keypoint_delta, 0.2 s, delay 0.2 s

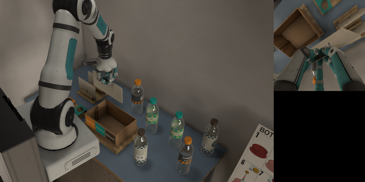R -122 1064 1251, 0 100 1, 66 -1 75, 9, tips 0 -12 147, 12 -5 147, 7 10 147, -7 11 147, -12 -5 147. Base. Camera 1294, 2 67 74, 100 -2 0

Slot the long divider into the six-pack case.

R514503403505499504493499491i495506496m497493497r503493497l505506496 B500500500
